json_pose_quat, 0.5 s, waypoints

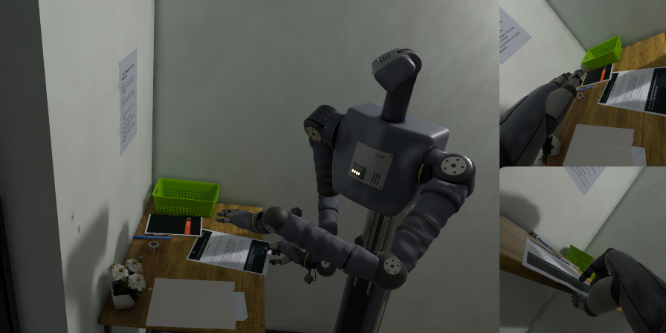R 190 -278 827, 27 -73 -63, 22 -59 78, 10, tips 15 29 124, 15 66 125, 6 43 75, -10 40 66, -22 40 59. L 429 -199 1053, -4 -25 -97, 13 96 -26, 30, tips 55 -104 74, 27 -143 97, 5 -153 102, -17 -145 97, -40 -121 88. Camera 1278 584 1853, -66 -61 -43, -71 69 11
{"right": {"position": [0.190, -0.278, 0.827], "rotation": [0.426, 0.888, 0.158, 0.077], "gripper": 0.010, "thumb": [0.015, 0.029, 0.124], "index": [0.015, 0.066, 0.125], "middle": [0.006, 0.043, 0.075], "ring": [-0.010, 0.040, 0.066], "little": [-0.022, 0.040, 0.059]}, "left": {"position": [0.429, -0.199, 1.053], "rotation": [0.009, -0.068, -0.989, 0.128], "gripper": 0.030, "thumb": [0.055, -0.104, 0.074], "index": [0.027, -0.143, 0.097], "middle": [0.005, -0.153, 0.102], "ring": [-0.017, -0.145, 0.097], "little": [-0.040, -0.121, 0.088]}}

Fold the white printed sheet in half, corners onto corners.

{"right": {"position": [0.190, -0.278, 0.828], "gripper": 0.000, "thumb": [0.015, 0.037, 0.124], "index": [0.016, 0.058, 0.125], "ring": [-0.010, 0.040, 0.065]}, "left": {"gripper": 0.031, "thumb": [0.056, -0.104, 0.074], "ring": [-0.018, -0.145, 0.097], "little": [-0.040, -0.120, 0.089]}}
